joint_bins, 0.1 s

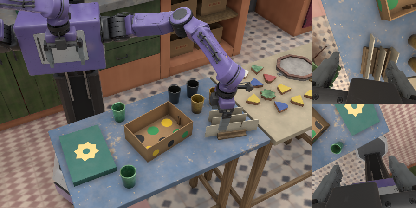R joints 148 9 73 90 113 107 -143, 356 50 346, 0 0 -100, 0 -100 0, 94. L joints 130 61 37 60 -30 -109 -69, 513 574 151, -8 -3 -100, -100 5 8, 94. Torso joints 741. Base. Camera 1323 226 1010, -72 10 -68, 15 99 -1

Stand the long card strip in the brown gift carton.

128 128 128 128 128 128 128 255 124 134 137 124 121 126 127 255 128 128 128 128
